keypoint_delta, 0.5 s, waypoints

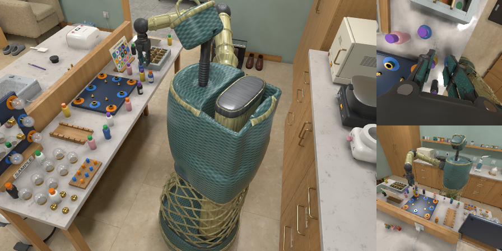R -256 885 1477, 0 100 0, 96 0 -28, 30. Base. Camera 1015, 2 70 71, 100 -2 0

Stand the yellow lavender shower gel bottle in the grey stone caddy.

R482501482502500498502499498 B500500500
